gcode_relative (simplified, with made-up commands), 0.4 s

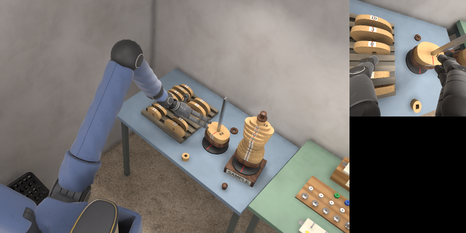R -253 -998 149, -57 -40 -72, -78 53 32, 149, tips 0 -86 176, 15 85 178, -15 85 178. Base. Camera -445 397 1645, 15 -67 -73, -96 -29 7

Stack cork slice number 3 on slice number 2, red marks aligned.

G91 G1 X37.0 Y-61.0 Z-0.3 A11.5 B-11.9 C-2.4 S148.8
